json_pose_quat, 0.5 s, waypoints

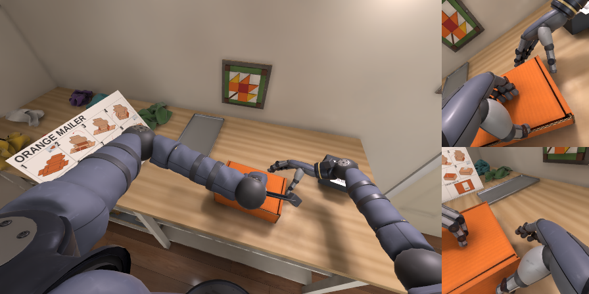R 566 -44 53, -53 52 -67, 70 71 0, 96, tips 15 -9 124, 21 103 125, 4 105 125, -13 104 122, -28 103 103. L 454 16 91, 4 -10 -99, -99 -10 -3, 56, tips 16 -11 125, 21 -83 125, 4 -81 126, -13 -83 122, -28 -85 110. Base. Camera 125 29 659, 63 25 -73, 37 -93 0
{"right": {"position": [0.566, -0.044, 0.053], "rotation": [0.375, -0.345, -0.847, -0.155], "gripper": 0.096, "thumb": [0.015, -0.009, 0.124], "index": [0.021, 0.103, 0.125], "middle": [0.004, 0.105, 0.125], "ring": [-0.013, 0.104, 0.122], "little": [-0.028, 0.103, 0.103]}, "left": {"position": [0.454, 0.016, 0.091], "rotation": [0.026, 0.741, -0.669, 0.048], "gripper": 0.056, "thumb": [0.016, -0.011, 0.125], "index": [0.021, -0.083, 0.125], "middle": [0.004, -0.081, 0.126], "ring": [-0.013, -0.083, 0.122], "little": [-0.028, -0.085, 0.110]}, "base": [0.000, 0.000, 0.000]}

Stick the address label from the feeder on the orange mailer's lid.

{"right": {"position": [0.582, -0.116, 0.080], "rotation": [0.324, -0.431, -0.820, -0.192], "gripper": 0.057, "thumb": [0.015, 0.013, 0.125], "index": [0.021, 0.081, 0.126], "middle": [0.004, 0.082, 0.125], "ring": [-0.013, 0.082, 0.122], "little": [-0.028, 0.086, 0.109]}, "left": {"position": [0.448, 0.034, 0.120], "rotation": [0.022, 0.671, -0.739, 0.056], "gripper": 0.028, "thumb": [0.015, -0.022, 0.125], "index": [0.021, -0.066, 0.125], "middle": [0.004, -0.067, 0.126], "ring": [-0.013, -0.067, 0.122], "little": [-0.028, -0.071, 0.110]}, "base": [0.000, 0.000, 0.001]}
